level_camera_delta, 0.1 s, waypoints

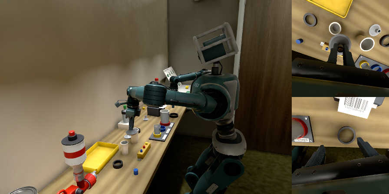R 203 488 1442, -6 100 2, 10 -2 99, 90. L -104 448 954, -13 99 2, 17 1 99, 16. Base. Camera 606, -1 28 96, 100 5 0

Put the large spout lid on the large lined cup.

R510560524498497495500 L560490590500507500491 B499499500
